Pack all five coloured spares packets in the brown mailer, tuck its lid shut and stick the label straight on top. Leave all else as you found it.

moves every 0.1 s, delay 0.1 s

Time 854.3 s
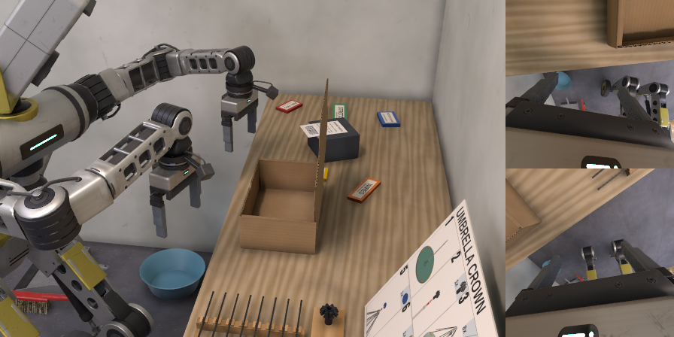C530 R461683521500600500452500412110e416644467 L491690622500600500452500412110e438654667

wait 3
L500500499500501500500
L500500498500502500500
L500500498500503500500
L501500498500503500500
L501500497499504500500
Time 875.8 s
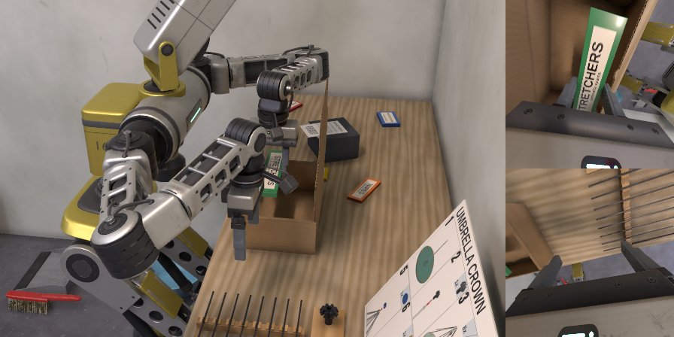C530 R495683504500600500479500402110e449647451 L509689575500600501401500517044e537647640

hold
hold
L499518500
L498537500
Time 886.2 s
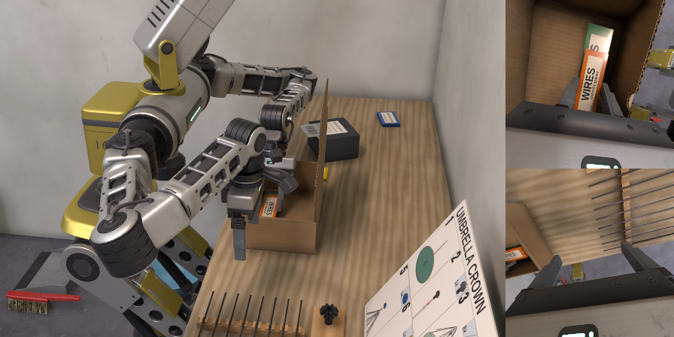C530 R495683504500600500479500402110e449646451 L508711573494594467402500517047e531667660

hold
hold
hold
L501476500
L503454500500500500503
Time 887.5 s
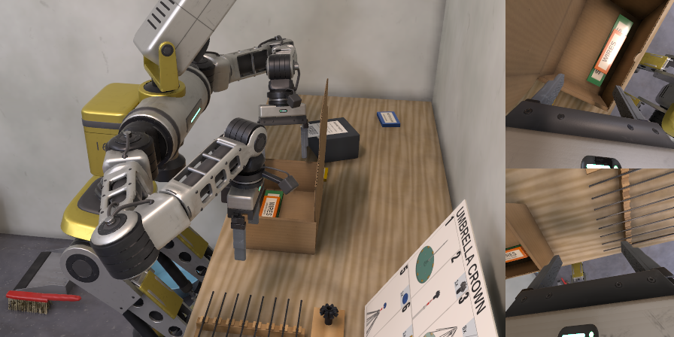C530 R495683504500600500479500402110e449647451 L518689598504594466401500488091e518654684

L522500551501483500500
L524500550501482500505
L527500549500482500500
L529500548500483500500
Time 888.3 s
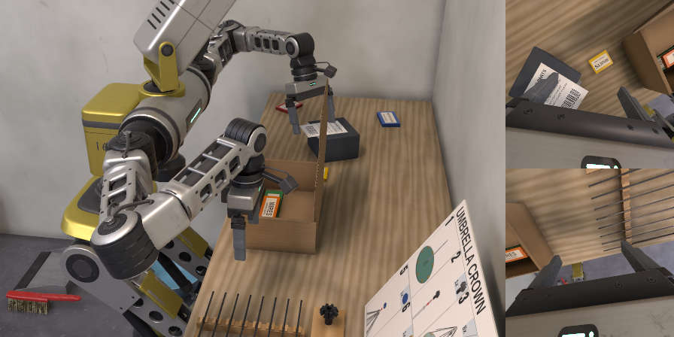C530 R495683504500600500479500402110e449647451 L544689642521594473422499437110e482649706

L539500542501483500500
L539500542501483500500
L539501542500482500500
L539500542500482500500
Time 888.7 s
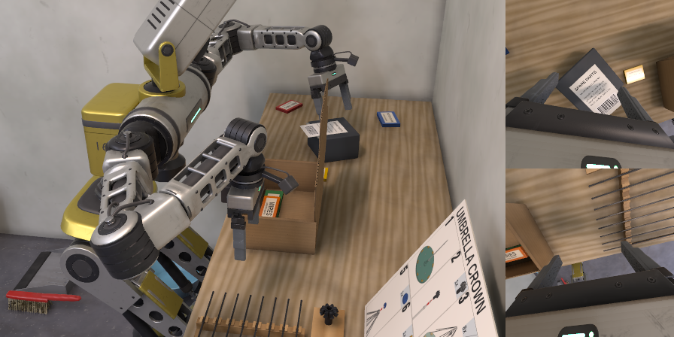C530 R495683504500600500479500402110e449647451 L559689658526594478438500422110e483649706

L539500541501483500500
L538500541501483499500
L539500541501482499500e521502493
L539500542501482499500e526501491
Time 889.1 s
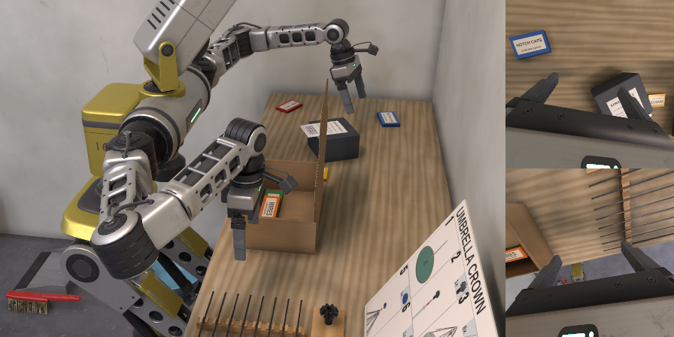C530 R495683504500600500479500402110e449647451 L576689676531594486460500408110e490651704

L539500542500483500500
L539500541500483500500
L539499540501483499500
L537501538501483499500
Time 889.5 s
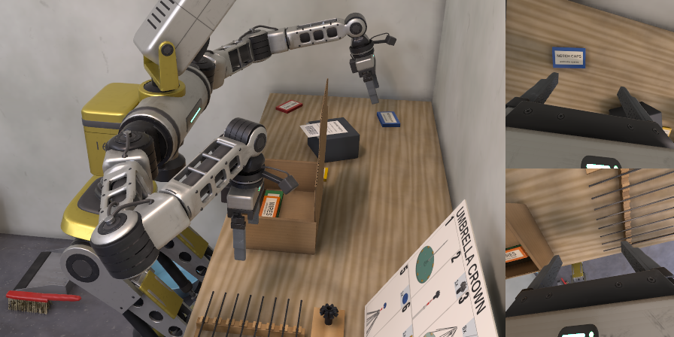C530 R495683504500600500479500402110e449647451 L592689694533594494485499401110e502652698

L527515528501487499500
L517529516501493499500
L508524508501497500500
hold
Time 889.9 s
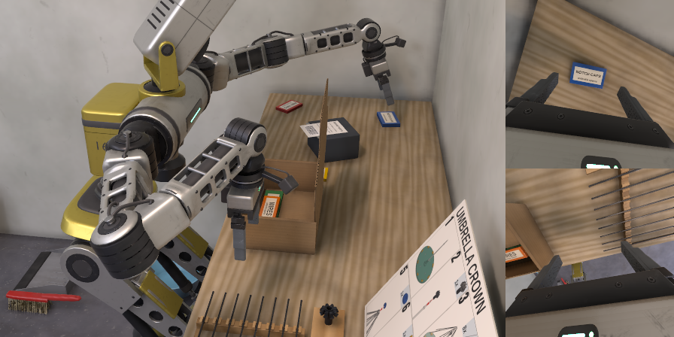C530 R495683504500600500479500402110e449647451 L602697705534594500501499400110e513654689

hold
hold
L500520499
L500538498500499500500
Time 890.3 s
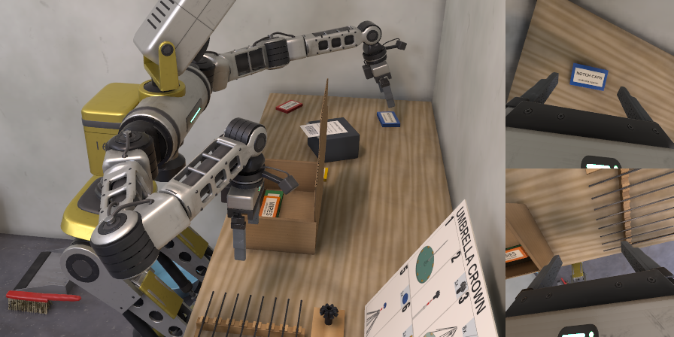C530 R495683504500600500479500402110e449647451 L602698705534594500501500400110e514654688

L500541499
L500531499500500499496
L500519500
L500509500500500500500
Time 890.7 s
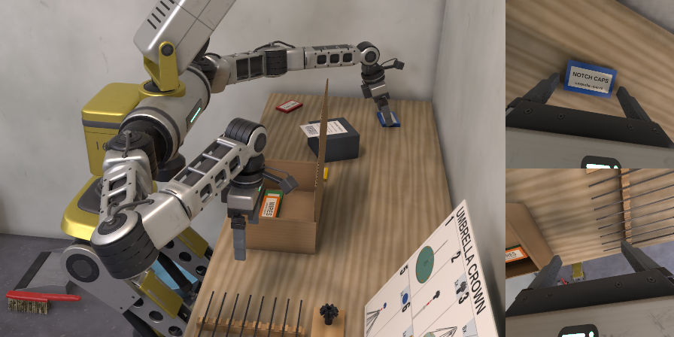C530 R495683504500600500479500402110e449647451 L602714705534594501502500400106e513660688

hold
hold
L500500500500500500475
hold
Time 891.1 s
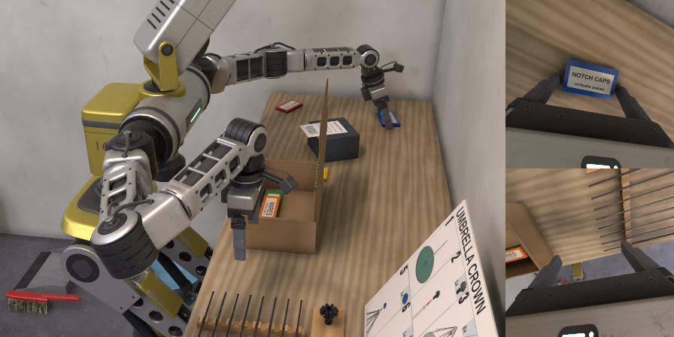C530 R495683504500600500479500402110e449647451 L602715705534594501502500400092e513661688

hold
hold
L500500500500500500493
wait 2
L500478500e499488503
L499457499
L493452494
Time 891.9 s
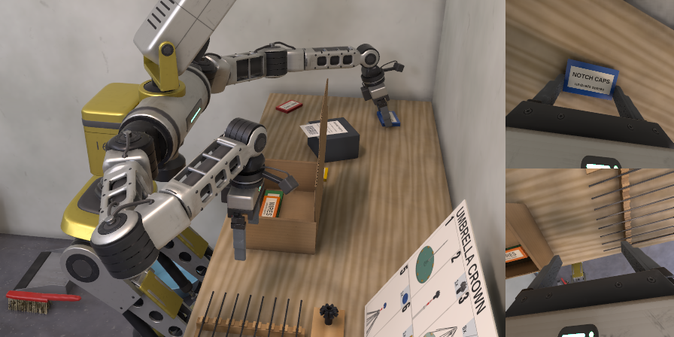C530 R495683504500600500479500402110e449647451 L603712705534594501502500400088e513659689

L487462487500501501500
L478473479500501502500
L470483470500501503500
L464489464500502504500
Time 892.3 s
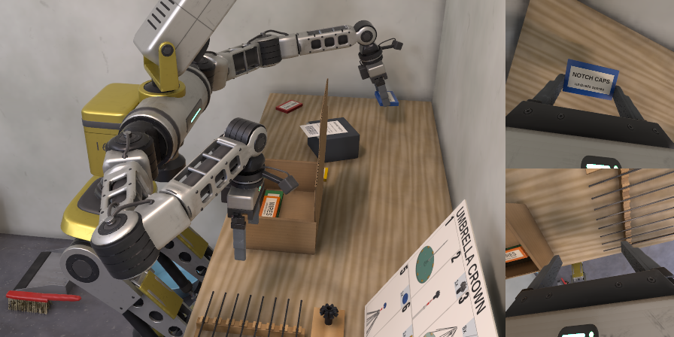C530 R495683504500600500479500402110e449647452 L597695699533594501501501400088e507654694

L462492462499502504500
L462493462499502504500
L462493462499502504500
L462493462499503504500
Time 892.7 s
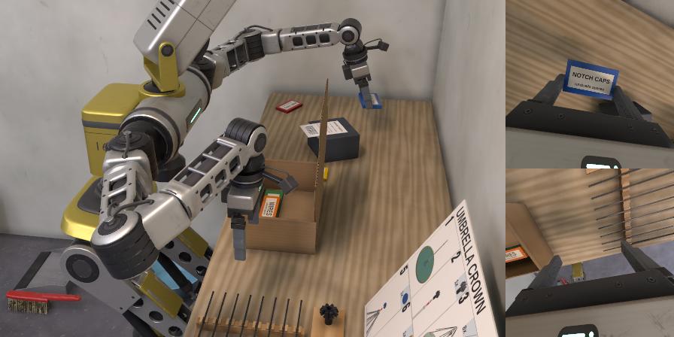C530 R495683504500600500479500402110e449647452 L581690684529596501499501400088e496652701

L462492462500502504500
L462492462500502504500
L462492461499502504500
L462492462499502504500
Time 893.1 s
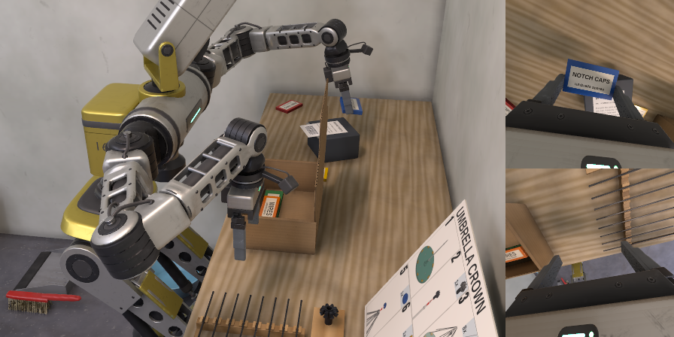C530 R495683504500600500479500402110e449647452 L564687668524597500496501400088e491651703

L463492462499502503500
L463492461499502503500
L463493461499502504500
L465494460500503504500e517498493
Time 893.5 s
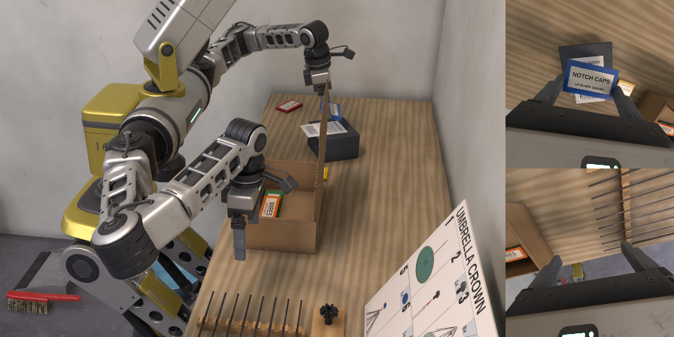C530 R495683504500600500479500402110e449647452 L548683652520598499493501400088e490650703

Re499497501 L468495458e522497490
L471498456499502501500
L475500455499502500500
L479502453499502498500
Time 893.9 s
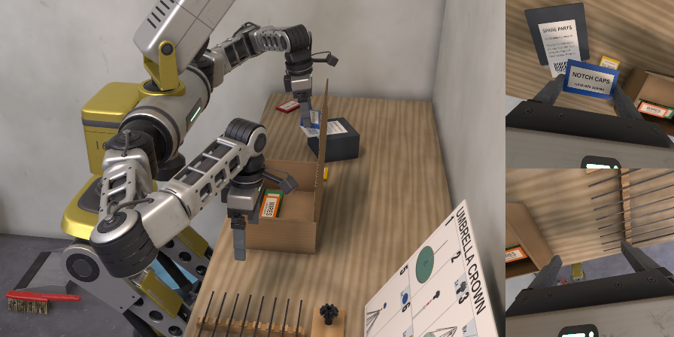C530 R495683504500600500479500402110e449646451 L532682632518598499490501401088e504650697

L483504452499502497500
Re500501500 L487507451499503496500e543497460
L489509449498503495500e539488456
L491509448498502494500e537486450
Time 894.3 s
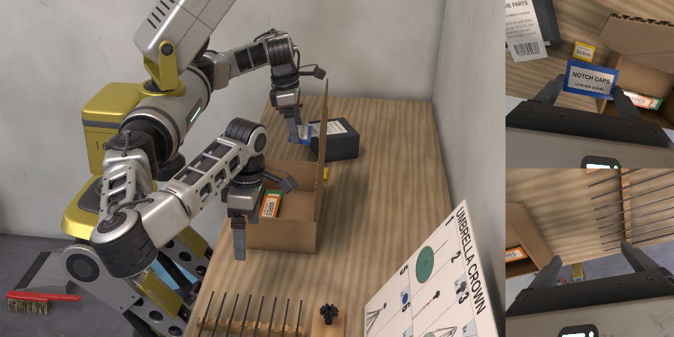C530 R495683504500600500479500402110e449647452 L526684611523597498486501401088e522648679

L492509448499502494500e534485445
L492510448498502494500e528488442
L493510452498502494500e521494444
L496505470e511498465
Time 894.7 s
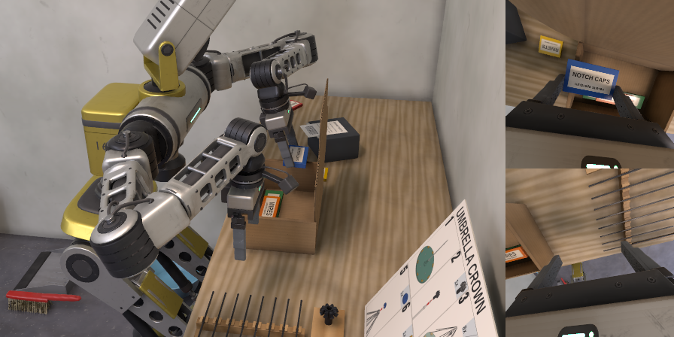C530 R495683504500600500479500402110e449647452 L522688592531595496484501401088e533643660

L498502489e503499488
L500500499
hold
hold
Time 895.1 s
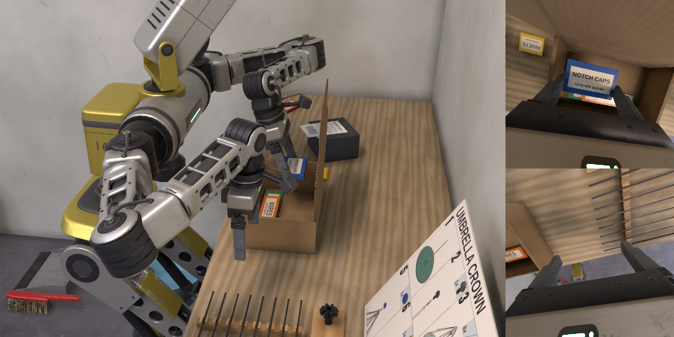C530 R495683504500600500479500402110e449647452 L521689584533594494483500401088e535642651

hold
L504519500
L507537499
L508544499
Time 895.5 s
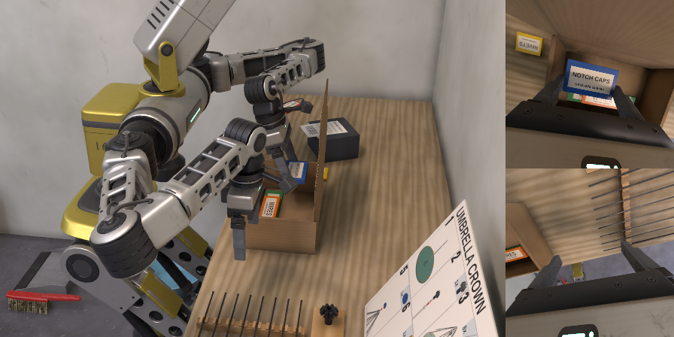C530 R495683504500600500479500402110e449647451 L522694584533594494483500401088e535644652

L507541499500500499500
L504535499
L502527500
L500516500
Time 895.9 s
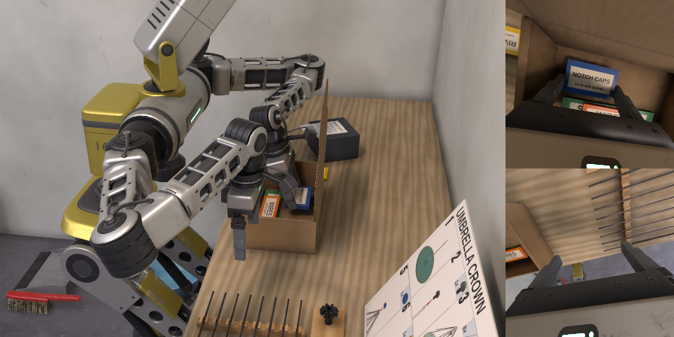C530 R495683504500600500479500402110e449647451 L524711583534594494483500401088e535655652

L500507500500500500510
L500502500500500500508
hold
L500500500
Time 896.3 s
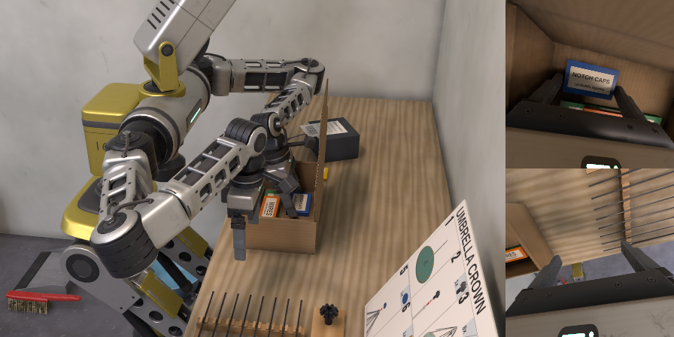C530 R495683504500600500479500402110e449647451 L525714583534594494483500401096e535658652

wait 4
L497478500e502484499
L495456501
L494447502
L496452506500499501500
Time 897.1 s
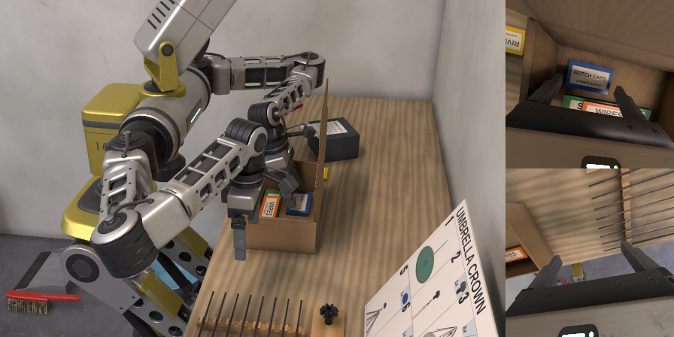C530 R495683504500600500479500402110e449647451 L523705583534594494483500401096e535652652

L501466519500497501500
L508481533500494501496
L514492544500491502500
L516498549500490502497
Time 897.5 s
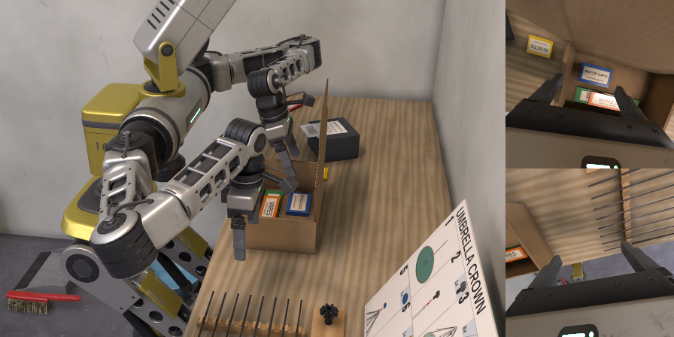C530 R495683504500600500479500402110e449647451 L524690591533594495488499401092e533644661

L516500551500490502500
L517500552500489501497
L517500552500489501500e455502547
L516500551500490502500
